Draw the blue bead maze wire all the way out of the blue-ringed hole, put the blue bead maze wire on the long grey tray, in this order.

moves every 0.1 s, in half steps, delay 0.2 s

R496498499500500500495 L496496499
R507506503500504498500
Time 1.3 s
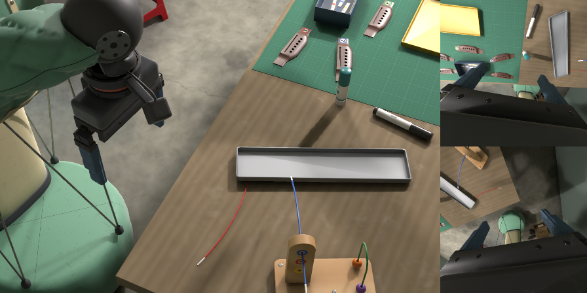C550 R467664387500600500442500418110e348630349 L577685510500600500443500418110e519650621

R524520509498512498486
R546536515496520499500 L498498500
R566548521493528497490
R574554523491532494500e580494522
R577558525491534494490e585492527
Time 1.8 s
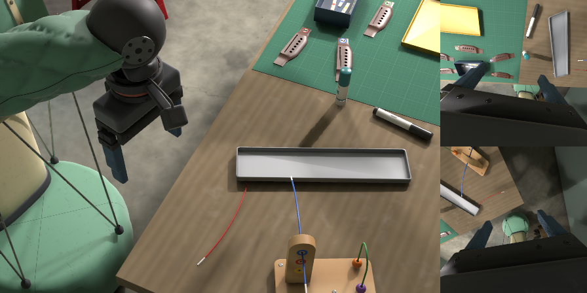C550 R475670390501600498433499425087e354630350 L576685510500600500443500418110e519650622

R575558525491536494500
R575560525491536494490
R574558523491536494500
R576560523492536493490e598508539
R578560522491536494500
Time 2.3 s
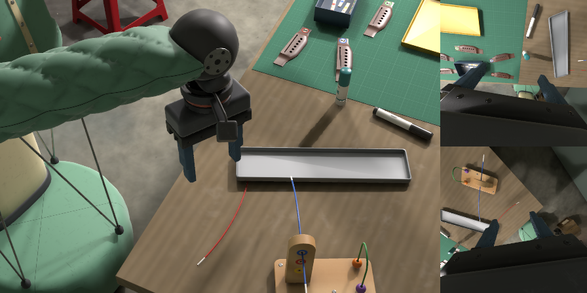C550 R497687397502599488413496452066e374628357 L577686510500600500443500418110e519650622

R577558525491536494491
R577564525491536494500
R574566521491534494494
R564570515493530495500e592534548
R551570510495524495500
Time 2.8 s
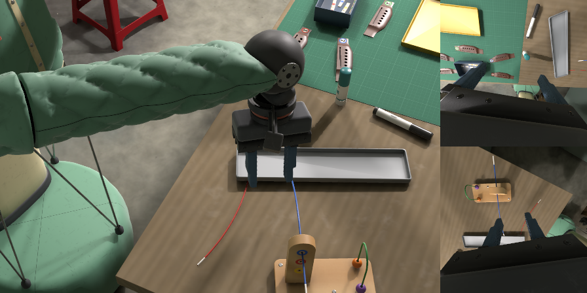C550 R519705403501598479401498484041e398630369 L577686510500600500443500418110e519650622

R533562503495516495500
R515546495497508496500
R503526493
hold
R496498499
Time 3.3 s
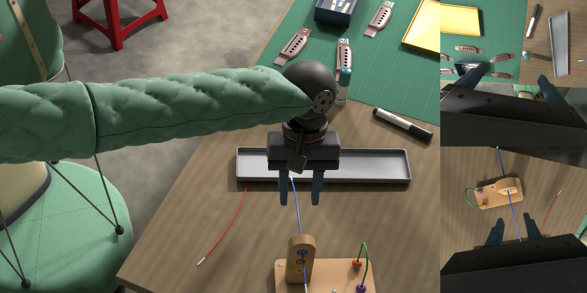C550 R530722404500597475400500501041e413637376 L577686510500600500443500418110e519650621

hold
hold
R498498500
hold
R494494499
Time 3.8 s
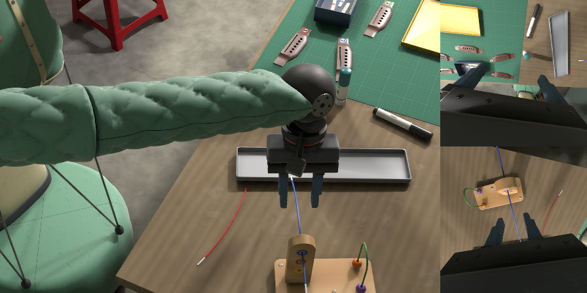C550 R530723404500597475400500501041e414637376 L577685510500600500443500418110e519650622

hold
hold
hold
R498500498500500500495
R499512494
R498524490500500500491
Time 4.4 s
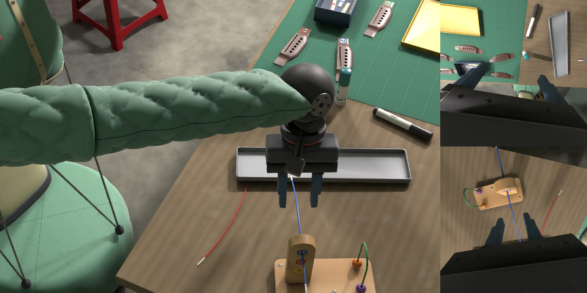C550 R530722404500597475400500501041e413637375 L577685510500600500443500418110e519650621

R498532488
R498534490
R496530493
R496522493e520520506
R497508496e518514508
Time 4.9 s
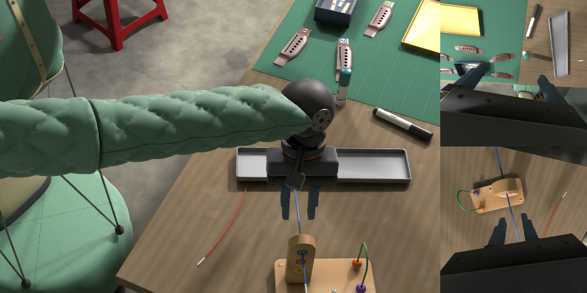C550 R530729402500597475400500501032e414641374 L577686510500600500443500418110e519650621

R498500500500500500497
R496498501
hold
R498498498500500500471
R498498498
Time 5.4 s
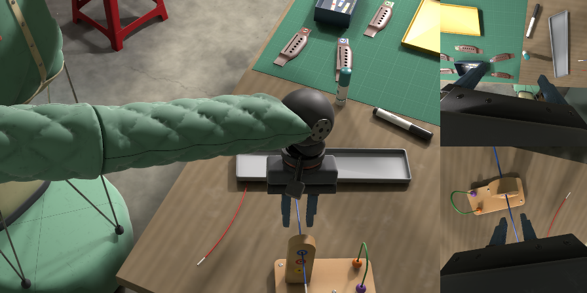C550 R530733401499597475400500501029e415642374 L577685510500600500443500418110e519650622

hold
hold
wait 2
R497498515
R496498531
R498500547
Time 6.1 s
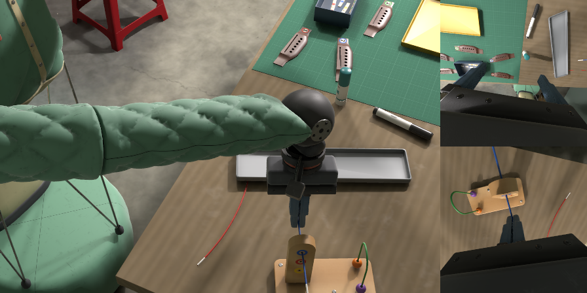C550 R530733401499597475400500501001e415642374 L577686510500600500443500418110e519650622

R497500556
R496500560
R497500562
R499500562
R498500560e536506533
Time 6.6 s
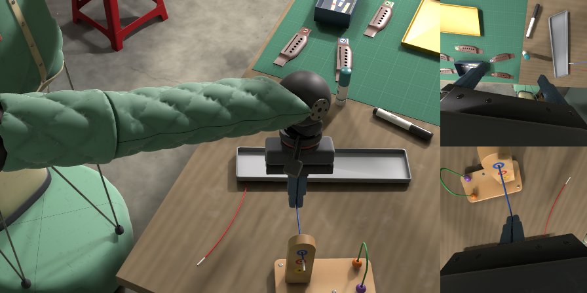C550 R530734414499597475400500501001e419641378 L577686510500600500443500418110e519650622

R498502558
R496500550
R496500540
R497498527
R497498513
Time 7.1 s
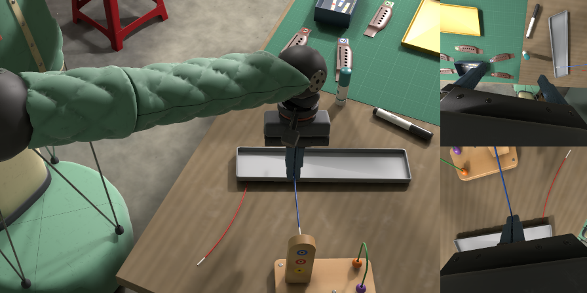C550 R530735430499597475400499501001e425640385 L577686510500600500443500418110e519650621

hold
R498496500
hold
hold
hold
R500496502502492500500
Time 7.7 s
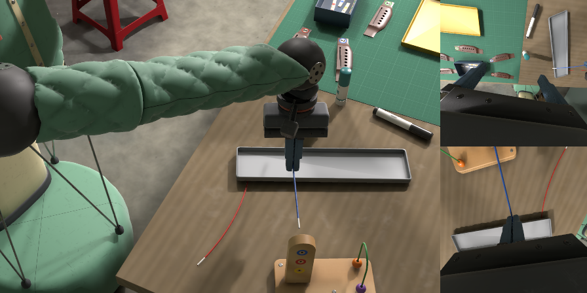C550 R530735434499597475400499501001e426640387 L577685510500600500443500418110e519650621

R503496505502484502500
R506498509503478504500
R509500512505472503500
R511500512505468503500
R511500512505466503500
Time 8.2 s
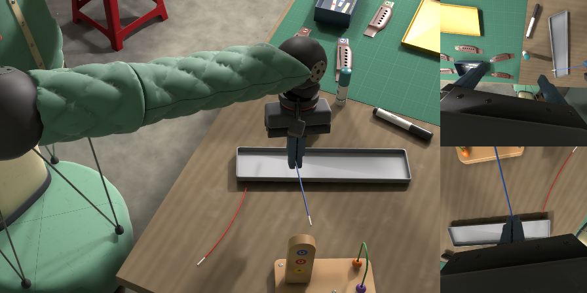C550 R532735435501597477401498488001e427641386 L577685510500600500443500418110e519650621

R511498514505464503500e518526507
R511500514505464505500e520526510
R511502514505466505500
R512502516505466503500
R511502514505466503500
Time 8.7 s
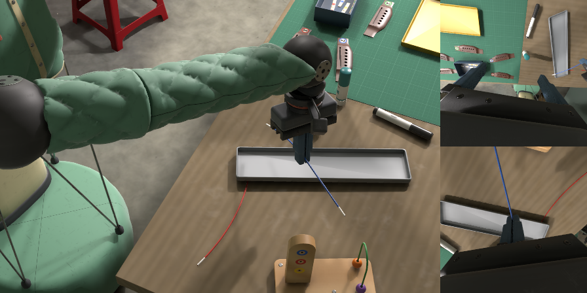C550 R536736439504598482410495456001e428645386 L577685510500600500443500418110e519650621

R509502514505466505500
R509504514505464505500
R511504514505464503500
R511504514505466503500
R509506514505466505500
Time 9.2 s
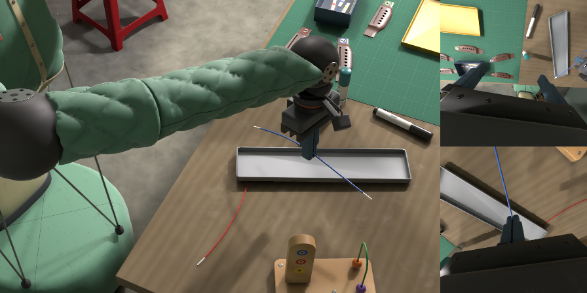C550 R540737443504599488430495428001e431651386 L577686510500600500443500418110e519650621

R509508514505466505500
R511508512505466503500e521532514
R509508512505466503500
R509508514505466503500
R509510514505464503500
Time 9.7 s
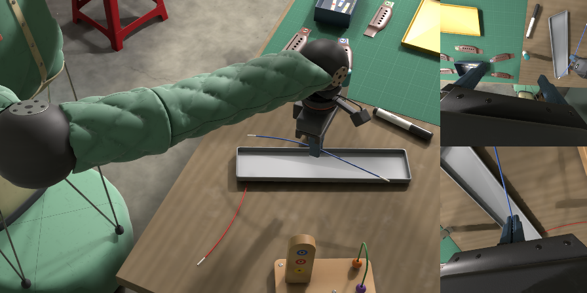C550 R543740447503600494457496410001e434657387 L577686510500600500443500418110e519650621

R509510514505466505500
R509510514505468505500
R508510511505472503500
R504506507502478502500
R501502506502486502500
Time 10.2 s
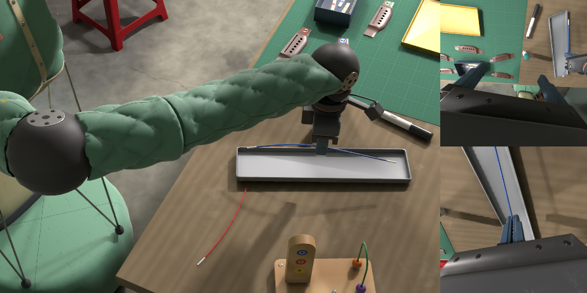C550 R547744451500600499488499401001e437664389 L577686510500600500443500418110e519650621

R501498504
R498498500500498500500
hold
hold
hold
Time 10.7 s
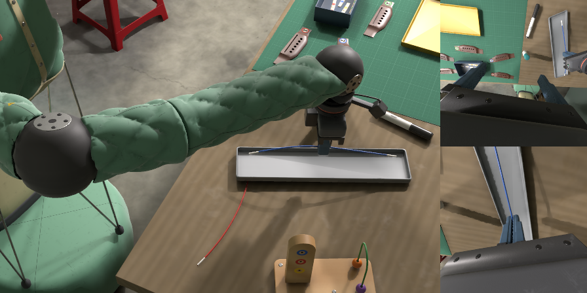C550 R548745452499600500497500400001e439667390 L577685510500600500443500418110e519650621

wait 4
R496508501500500498500
R496522501
R498530498
R498528498e517526515
R498524500
R498516500
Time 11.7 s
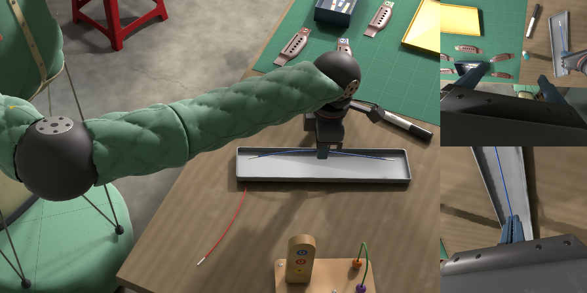C550 R547749452499600500497500400001e439669389 L577685510500600500443500418110e519650621

R496510499
hold
hold
hold
R498496500500500500529
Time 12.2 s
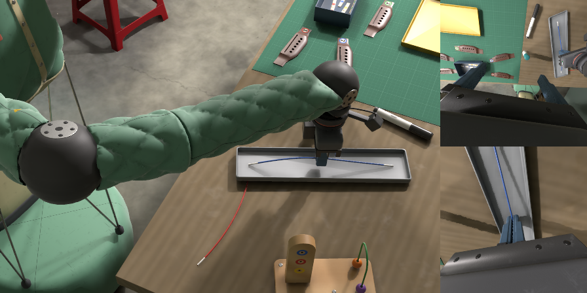C550 R547754452500600500497500400001e440671390 L577685510500600500443500418110e519650621

hold
hold
hold
hold
hold
R496484499500500500511
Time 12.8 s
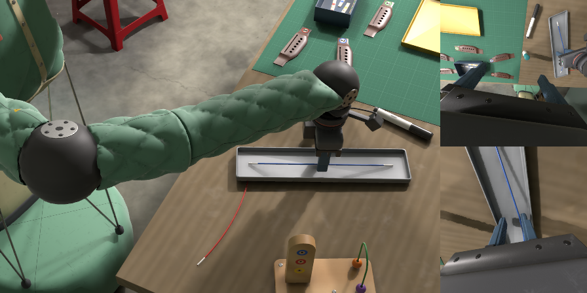C550 R548754452499600500497500400030e440671390 L577686510500600500443500418110e519650621

R498464498
R498438500500500500522
R498412500
R496402501500500500526e501460516
R496404501e502460518
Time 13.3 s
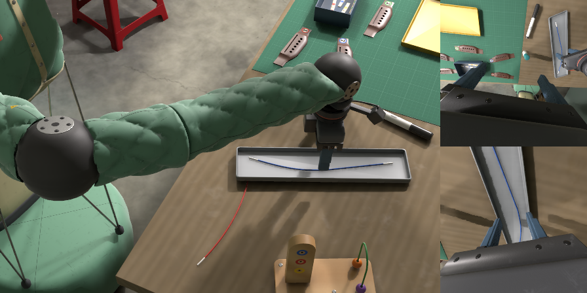C550 R548747452499600500497500400063e439667390 L577686510500600500443500418110e519650621

R498414500500500500515
R498440498
R498462498
hold
hold
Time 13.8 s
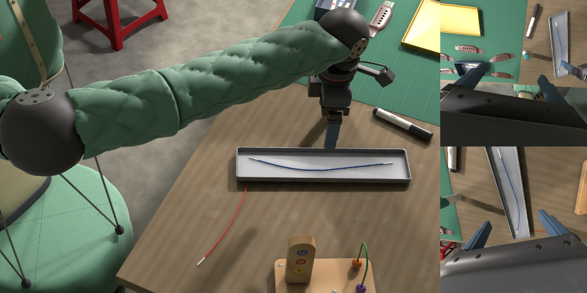C550 R548724452499600500497500400100e436655391 L577685510500600500443500418110e519650621

hold
R496496501
hold
hold
hold
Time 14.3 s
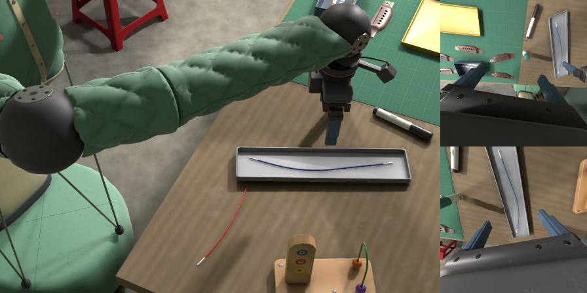C550 R548723452499600500497500400100e436655391 L577686510500600500443500418110e519650621

hold
hold
hold
hold
hold
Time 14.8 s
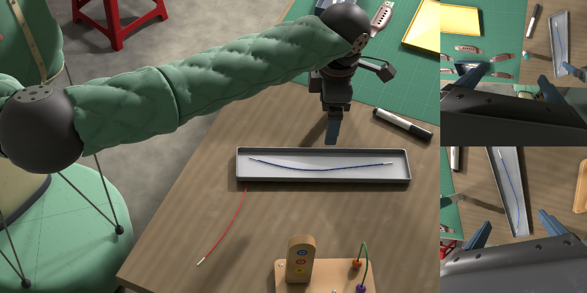C550 R548723452499600500497500400100e436655391 L577685510500600500443500418110e519650621

done
